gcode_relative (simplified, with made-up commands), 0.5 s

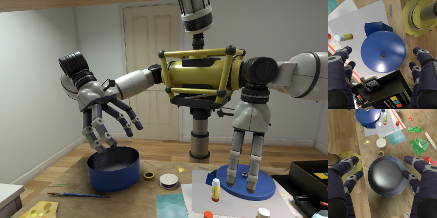R 710 -48 164, -11 57 -81, 98 19 1, 154, tips 29 -93 235, 29 87 235, -29 87 235, -29 -87 235. L 522 371 72, 2 -5 -100, -100 -9 -1, 202, tips 30 117 235, 29 -117 235, -29 -116 235, -29 116 235. Camera 1173 451 430, -82 -53 -24, -54 84 -2

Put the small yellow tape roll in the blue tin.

T1 G91 G1 X-27.6 Y97.5 Z-38.7 A-12.4 B-2.0 C4.7 S117.2
T1 M100 (thumb) 0.0 15.1 0.0
T1 M100 (index) 0.0 -18.3 -0.1
T1 M100 (middle) 0.0 -17.3 -0.1
T1 M100 (ring) 0.0 18.3 -0.1
T2 G91 G1 X17.7 Y-53.1 Z70.5 A-17.6 B-2.6 C5.4 S201.6
T2 M100 (thumb) 0.0 -1.3 -0.5
